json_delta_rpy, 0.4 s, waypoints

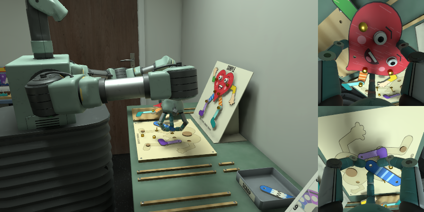R 488 -66 64, -1 0 -100, -66 75 1, 29, tips 0 -22 131, 21 11 131, -19 10 131. L 611 289 59, 0 0 -100, 98 -21 0, 119, tips 0 71 147, 58 -29 148, -59 -29 148. Base. Camera 118 -885 477, 33 89 -32, 94 -35 0

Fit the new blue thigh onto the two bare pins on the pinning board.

{"right": {"position": {"x": 40.6, "y": 94.9, "z": -12.3}, "rotation": {"roll": 0.2, "pitch": -0.5, "yaw": 5.5}, "grip": 0.10, "thumb": {"thumb_x": 0.0, "thumb_y": 1.3, "thumb_z": -0.2}, "index": {"index_x": -6.6, "index_y": -1.5, "index_z": -3.1}, "middle": {"middle_x": 4.6, "middle_y": -0.7, "middle_z": -1.6}}, "left": {"position": {"x": -0.1, "y": 0.6, "z": 0.2}, "rotation": {"roll": -0.1, "pitch": 0.0, "yaw": 0.0}, "grip": 0.73, "thumb": {"thumb_x": 1.0, "thumb_y": -16.1, "thumb_z": 2.0}, "index": {"index_x": -14.9, "index_y": 13.7, "index_z": 0.2}, "middle": {"middle_x": 12.1, "middle_y": 9.9, "middle_z": 1.0}}}
